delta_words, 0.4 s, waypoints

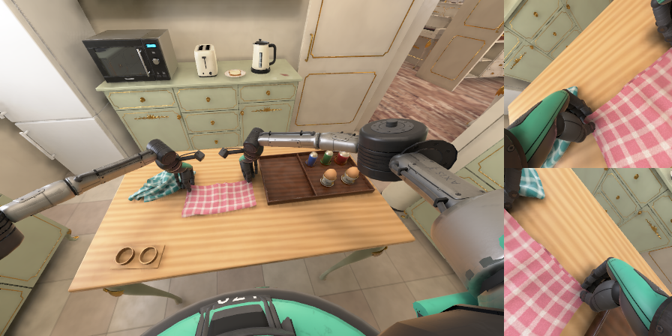R -16 549 443, 12 94 -33, -32 35 88, 2, tips 16 38 124, 20 54 126, 4 55 125, -13 58 122, -29 60 111. L -245 546 393, 3 94 -35, 7 -35 -93, 3, tips 15 -40 124, 22 -57 126, 4 -58 125, -13 -58 122, -29 -60 111. Base. Head -8 46. Camera 566, 0 74 68, 100 0 0

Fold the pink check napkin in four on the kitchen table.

R right 0 open 31t499487500i502521498m500514500r501511499l502511498 L open 26t500515500i499488499m500489500r501490500l501490499 B500500500
